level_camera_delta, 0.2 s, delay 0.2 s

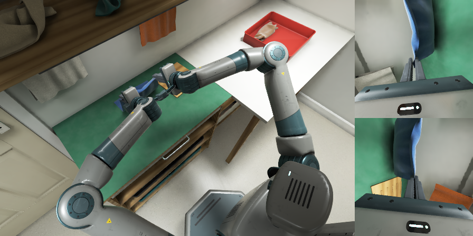R -100 702 662, -56 55 62, -37 -84 41, 3. L -240 703 537, -56 55 62, 37 84 -41, 9. Base. Camera 903, 0 85 52, 100 0 0

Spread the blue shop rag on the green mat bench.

R530543468498500498499 L529542467497500498495 B500500500
